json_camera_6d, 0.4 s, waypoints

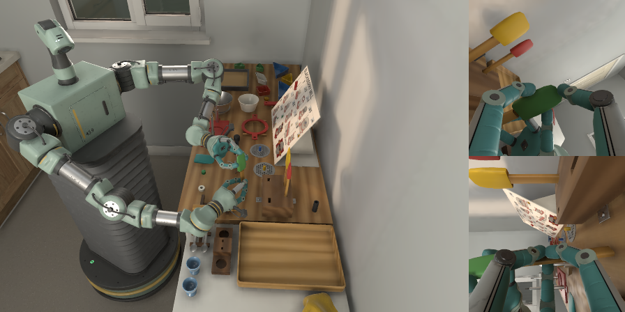R 35 100 1176, 62 -49 61, -42 45 79, 5, tips 0 -10 144, 7 1 142, -12 8 146. L 19 7 1113, 70 39 -60, -9 -79 -61, 37, tips 0 25 146, 24 -13 146, -24 -13 146. Base. Camera 959, 0 -74 -67
{"right": {"position": [0.035, 0.100, 1.176], "rotation": [0.660, 0.748, -0.072, -0.419, 0.445, 0.791], "gripper": 0.005, "thumb": [0.000, -0.010, 0.144], "index": [0.007, 0.001, 0.142], "middle": [-0.012, 0.008, 0.146]}, "left": {"position": [0.019, 0.007, 1.113], "rotation": [0.706, -0.479, 0.522, -0.085, -0.789, -0.608], "gripper": 0.037, "thumb": [0.000, 0.025, 0.146], "index": [0.024, -0.013, 0.146], "middle": [-0.024, -0.013, 0.146]}, "base": [0.000, 0.000, 0.000]}

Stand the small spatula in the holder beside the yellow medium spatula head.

{"right": {"position": [0.042, 0.105, 1.171], "rotation": [0.618, 0.786, 0.014, -0.478, 0.362, 0.800], "gripper": 0.000, "thumb": [0.000, -0.004, 0.142], "index": [0.000, 0.004, 0.140], "middle": [0.001, -0.002, 0.138]}, "left": {"position": [0.035, 0.018, 1.103], "rotation": [0.706, -0.477, 0.524, -0.009, -0.746, -0.666], "gripper": 0.022, "thumb": [0.000, 0.018, 0.143], "index": [0.013, -0.008, 0.142], "middle": [-0.013, -0.008, 0.142]}, "base": [0.000, 0.000, 0.000]}
